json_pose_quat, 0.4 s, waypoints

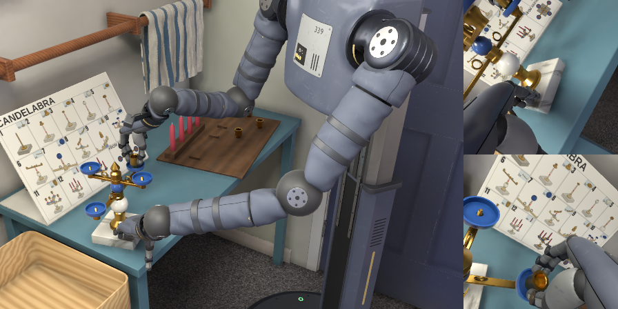R 477 -270 182, 1 0 -100, 49 -87 0, 21, tips 15 27 125, 24 63 125, 7 63 126, -10 42 56, -22 41 51. L 526 -67 33, 12 -15 -98, -13 98 -17, 96, tips 15 12 123, 21 -106 124, 4 -106 126, -13 -107 122, -28 -104 102. Base. Camera 735 935 882, -36 -79 -49, -91 40 3
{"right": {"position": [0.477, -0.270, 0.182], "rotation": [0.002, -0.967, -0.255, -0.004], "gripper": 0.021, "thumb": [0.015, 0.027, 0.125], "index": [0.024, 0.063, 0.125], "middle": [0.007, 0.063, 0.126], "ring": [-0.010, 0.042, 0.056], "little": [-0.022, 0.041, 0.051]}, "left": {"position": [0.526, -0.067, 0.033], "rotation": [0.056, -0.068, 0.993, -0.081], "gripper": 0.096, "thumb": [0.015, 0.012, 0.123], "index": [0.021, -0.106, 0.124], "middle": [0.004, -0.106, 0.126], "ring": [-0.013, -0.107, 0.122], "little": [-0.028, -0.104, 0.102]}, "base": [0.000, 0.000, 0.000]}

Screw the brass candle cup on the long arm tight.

{"right": {"position": [0.478, -0.270, 0.182], "rotation": [-0.001, -0.933, -0.360, -0.003], "gripper": 0.031, "thumb": [0.016, 0.022, 0.125], "index": [0.024, 0.069, 0.125], "middle": [0.007, 0.070, 0.126], "ring": [-0.010, 0.042, 0.057], "little": [-0.021, 0.041, 0.053]}, "left": {"position": [0.526, -0.067, 0.029], "rotation": [0.054, -0.072, 0.993, -0.075], "index": [0.021, -0.105, 0.124]}}
